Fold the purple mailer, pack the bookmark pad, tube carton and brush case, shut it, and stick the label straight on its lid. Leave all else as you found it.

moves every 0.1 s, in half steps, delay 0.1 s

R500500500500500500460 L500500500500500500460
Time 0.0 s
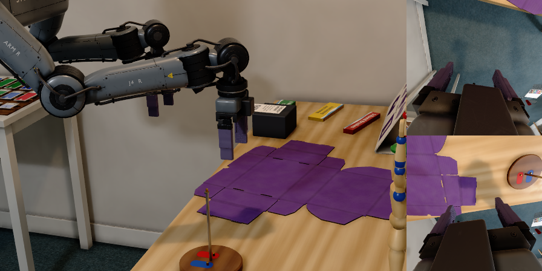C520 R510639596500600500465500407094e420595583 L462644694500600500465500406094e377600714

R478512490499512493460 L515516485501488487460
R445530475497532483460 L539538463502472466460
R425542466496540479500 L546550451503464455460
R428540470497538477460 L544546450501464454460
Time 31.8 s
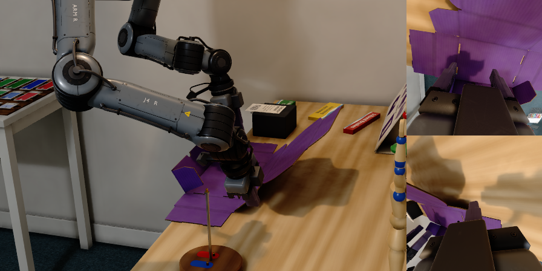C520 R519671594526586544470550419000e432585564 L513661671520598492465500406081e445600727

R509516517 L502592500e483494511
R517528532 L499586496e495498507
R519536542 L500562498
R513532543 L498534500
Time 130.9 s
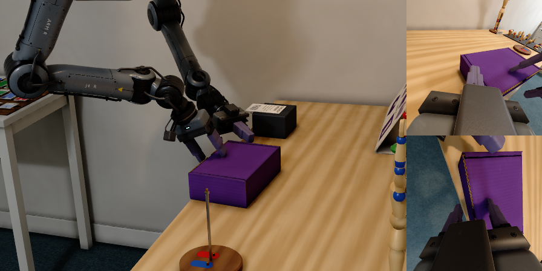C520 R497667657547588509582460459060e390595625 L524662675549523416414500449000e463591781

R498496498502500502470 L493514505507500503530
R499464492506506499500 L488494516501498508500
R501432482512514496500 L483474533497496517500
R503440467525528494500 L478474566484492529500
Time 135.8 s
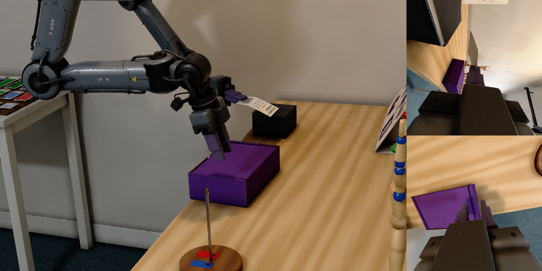C520 R504648613528596501456514411030e400599632 L522650722564507423505400495000e438574789

L466502388
L466500390
L468500390500502500500
L468502390
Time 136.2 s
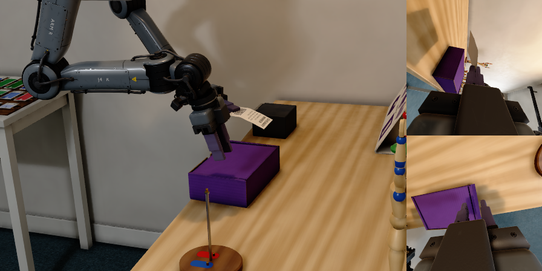C520 R504648613528596501456514411030e400599632 L515650698564507423504400495000e434580780

L468502390
L467502392e496526448
L467502392500502500500e497526446
L469502392e496526438
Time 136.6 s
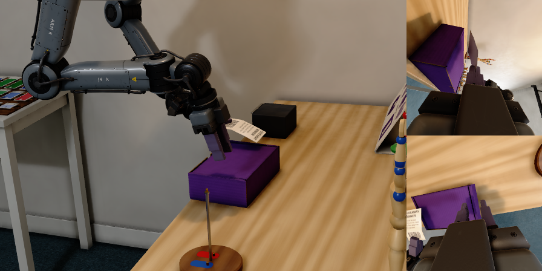C520 R504648613528596501456514411030e400599632 L508651673563507423504400495000e432586768

L468500390
L469500398
L482500436
L493502479
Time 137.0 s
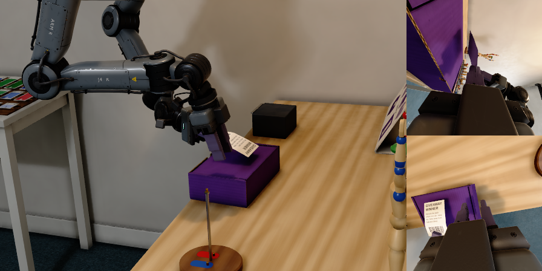C520 R504648613528596501456514411030e400599632 L501651650563507422504400495000e431591754

hold
L501500504
R505500505 L500502502
R532504533494496503500 L500524502
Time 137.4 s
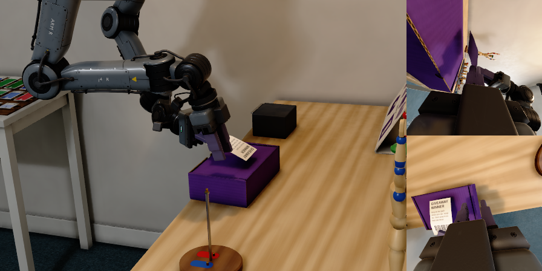C520 R504648613528596501456514411030e400599632 L500651647562507422504400494000e431591752

R559510564491492506500 L503544504
R571516576487494506500 L502546502
R571520590487498506500 L499538504
R554538574489502506500 L497524505
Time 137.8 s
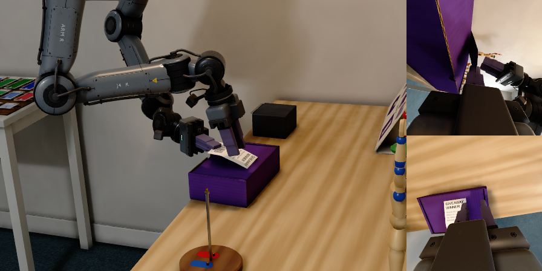C520 R514650625525597496459507409030e413603607 L500658647562507422504400495000e434594749

R538554551492502503500
R519556529498502502500
R506548513
R500530502
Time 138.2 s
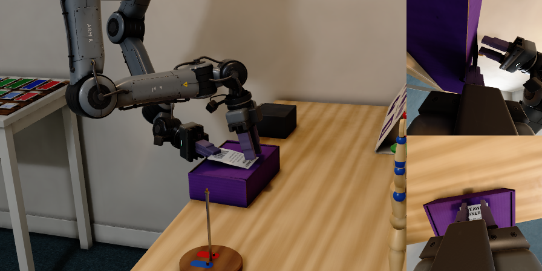C520 R523661637522597489457500410030e431604602 L500661648562507422504400495000e435595748

hold
R500506500
hold
L498500500500500500510
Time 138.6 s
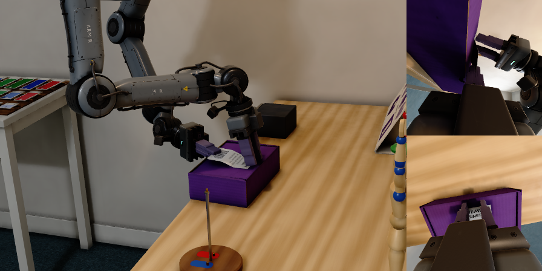C520 R523664637522597490457501410030e430604605 L500661648563507422504400495000e435595748

L498500500500500500509
L498496500
L498494500
L498494500
hold
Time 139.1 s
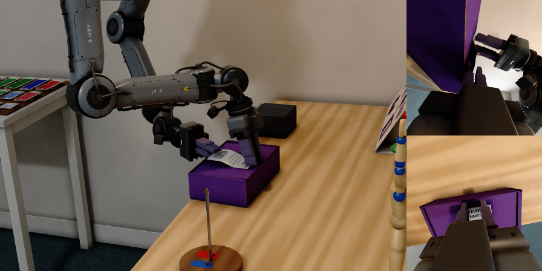C520 R523664637522597490457500410030e431604605 L500661648563507422505400495009e435594748

hold
hold
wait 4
L500498502
hold
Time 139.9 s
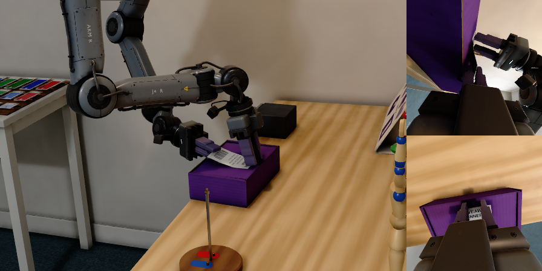C520 R523664637521597490457500410030e431604605 L500660648563507422504400495009e435594748

hold
L500500502
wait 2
L481500505
L453500512
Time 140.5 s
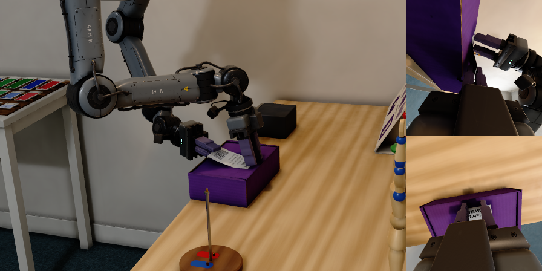C520 R523664637521597490457500410030e431604605 L500660648563507422504400495009e435594749

L437500514
L437502514
L457524511
L483556505
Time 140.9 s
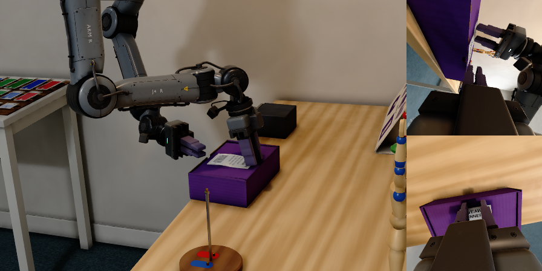C520 R523664637522597490457500410030e431604605 L488660651563507422505400495009e430591751

L509556494
L522534488
R492506501 L519516493
R481506507 L510506496
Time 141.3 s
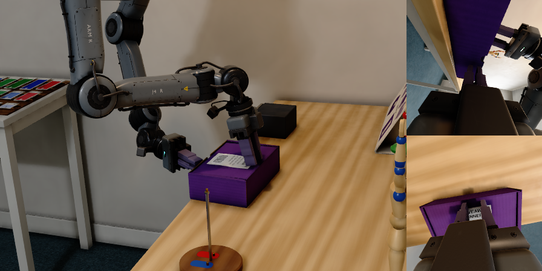C520 R523664637522597490457500410030e431604605 L488670650563506422504400495009e435595745

R466508516
R455508521 L500500500
R449508522
R442508528
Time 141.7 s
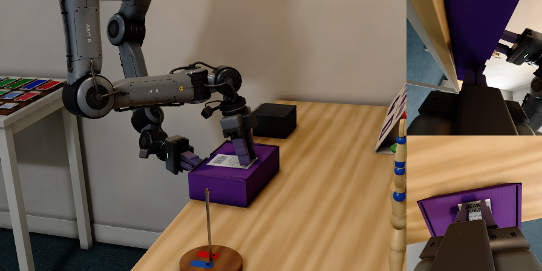C520 R519664639523597489457500410030e429603601 L489671650562507422504400495009e436596744

R442508528
R445508525
R449506524
R455506521500500502500
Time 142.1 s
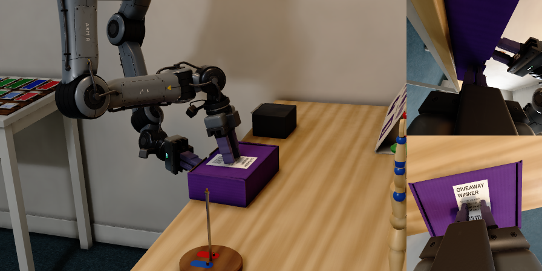C520 R508664644523597490457500410030e427602595 L489671650563507422504400495009e436595745

R466506518
R476504512
R485482506
R490452502500500502530 L502500498
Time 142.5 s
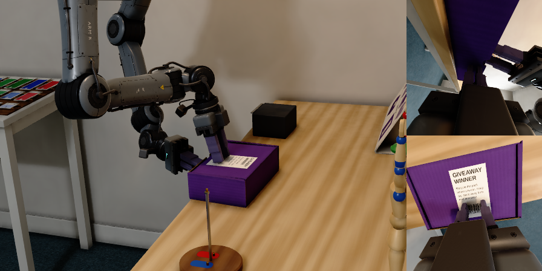C520 R502665647523597489457500410030e429601591 L489671650563507422504400495009e436596744

R494440477502500500500 L472500513
R488448453506500499500 L434500531
R482472460 L434502529
R489490483e465494493 L470502513
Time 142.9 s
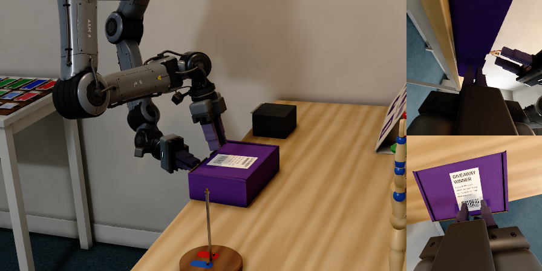C520 R500654642523597491457502410030e426598584 L483671653563507422504400495009e433594746

Re478496500 L502500502
Re483498505
Re483502507
hold
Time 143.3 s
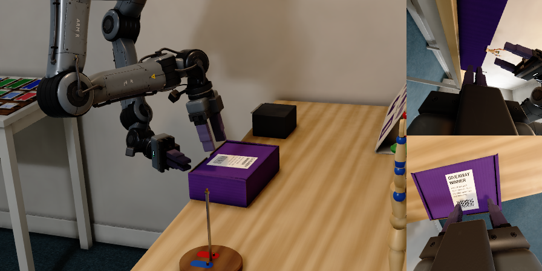C520 R499652640523597492457502410060e420597584 L479671654563507422504400495009e432593747

Re487504510
Re486504516
Re488504516
Re493506517
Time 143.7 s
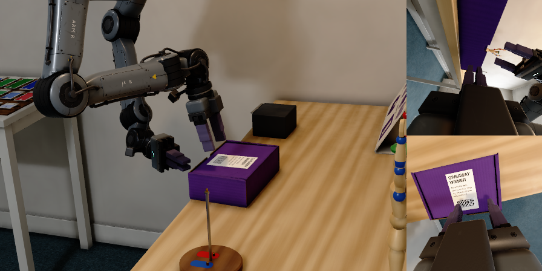C520 R499652640523597492457502410060e418598586 L479671654563507422504400495009e432593747

Re497506519
Re499508520
Re501508522
Re504510524
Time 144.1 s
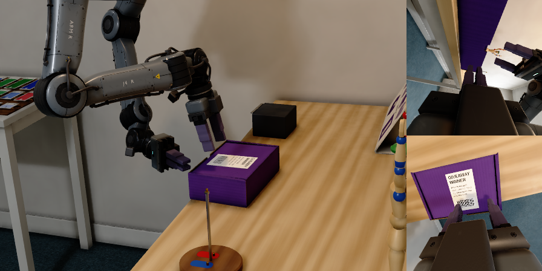C520 R499652640523597492457502410060e417599590 L479671654563507422504400495009e432593747

Re506510525
Re506510527
Re509510529
R496498485502500500500e495506521 L504490514500500500540
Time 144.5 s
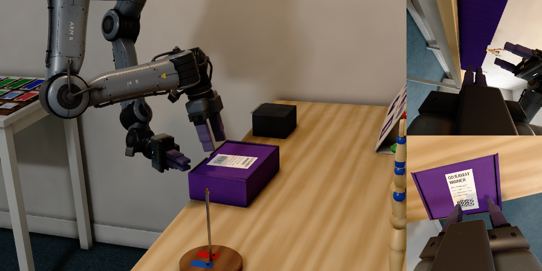C520 R499652640523597492457503410060e418601595 L479671654563507422504400495009e432593747

R484490448506500497500e458494503 L515464544500500500540
R472484415508500497500e426484496 L520446574502500500540
R469482406508500497500e415480516 L521438584500500500540
R473480405510500496500e428488546 L521448570500500500534
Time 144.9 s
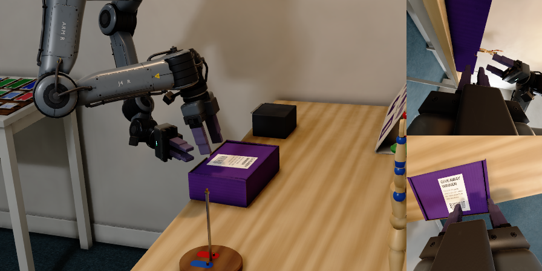C520 R496650630525597495457507410060e410600596 L482664663563507422504400494026e428588757

R472480403509500494500e456490531 L514472536
R476482415506500497500e478486477 L505492507
R488490449e495490466
Re502498486
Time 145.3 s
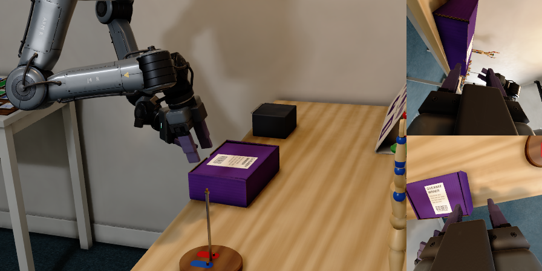C520 R490646610528596502458514410060e399597599 L485657673562508422505400494060e425582766

R501502504
hold
hold
hold
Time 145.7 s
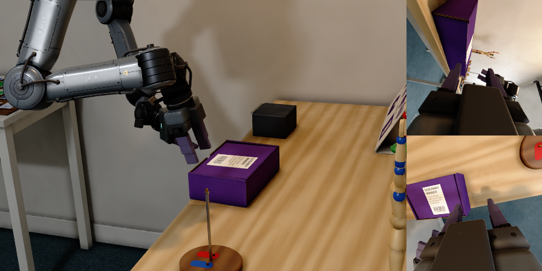C520 R489646609527596502458514410060e399596597 L485657672562507422504400494060e425582766

hold
hold
hold
hold
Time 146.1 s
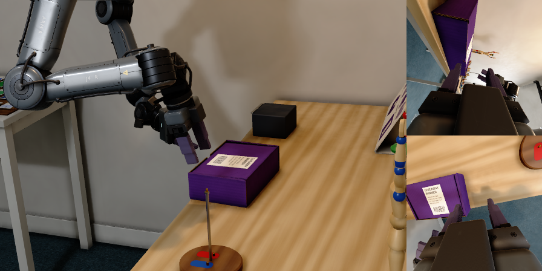C520 R489646609527596502458514410060e399596597 L485657672563507422504400494060e426582766

hold
hold
hold
hold
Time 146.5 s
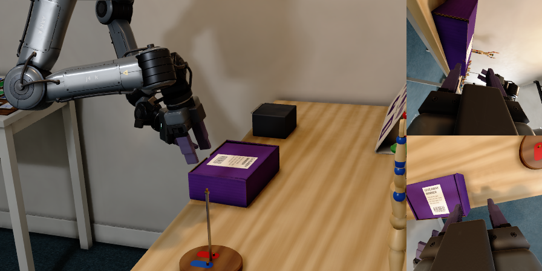C520 R489646609527596502458514410060e399596597 L485657672563507422504400494060e426582766

hold
hold
hold
hold
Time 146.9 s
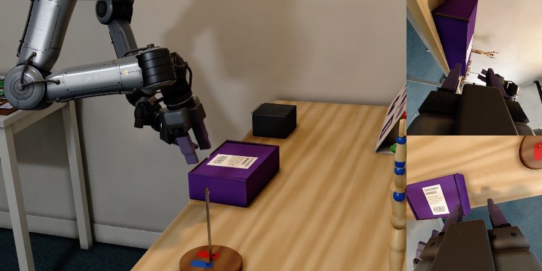C520 R489646609527596502458514410060e399596597 L485657672563507422504400494060e426582766

done
